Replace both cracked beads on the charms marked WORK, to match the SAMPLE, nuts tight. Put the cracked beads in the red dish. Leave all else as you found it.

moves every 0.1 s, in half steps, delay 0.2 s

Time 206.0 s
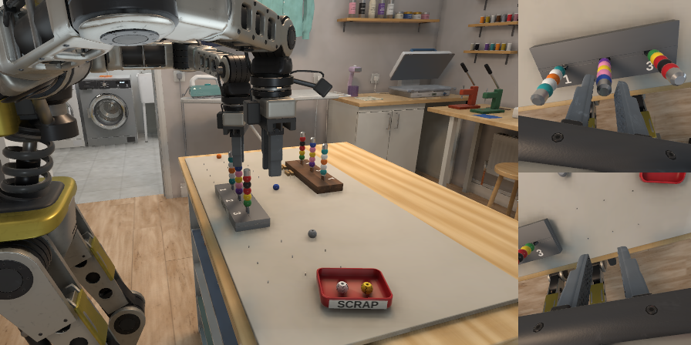C520 R505552396500600500525500403030e471488333 L487567453501600501501501400025e449505514

L500500500500380498500
L500500500500378498500
L500502500500378500500
L500502500500380500500
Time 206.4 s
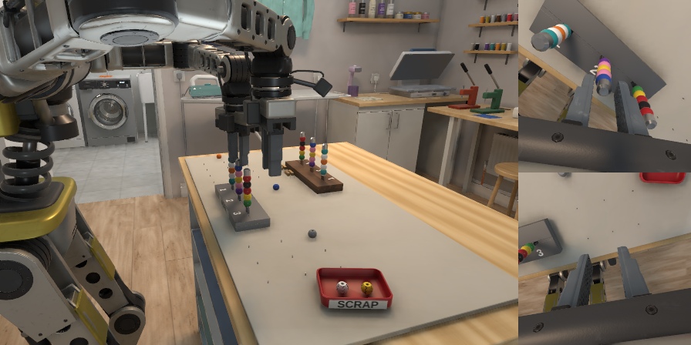C520 R505552396500600500525500403030e471488333 L487567453500600501578500438025e449505514

L500500500500380498500
L500498500500380498500
L500500500500378500500e502496500
L500500500500378500500
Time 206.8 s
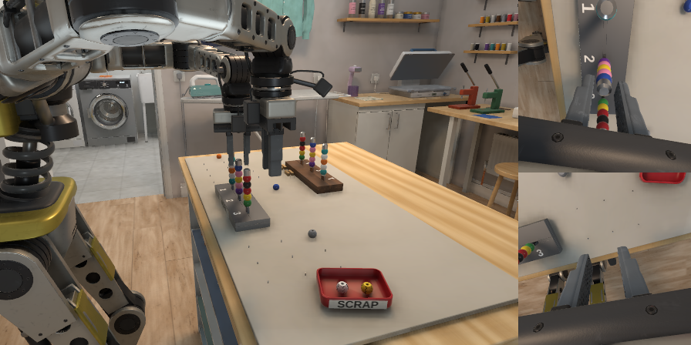C520 R505552396500600500525500403030e471488333 L487567453500600501598500522025e449506514

L500500500500380498500
L500500500500380498500
L500500500500380500500
L500500500500378500500
